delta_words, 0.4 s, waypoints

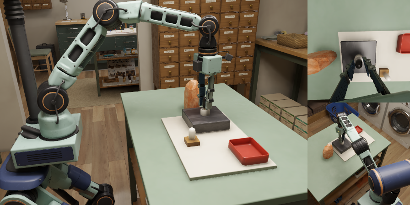R 184 393 951, 0 100 1, 41 0 -91, 32. Base. Camera 499, -1 38 93, 100 3 0

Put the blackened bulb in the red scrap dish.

R near 1 cw 30 close 19
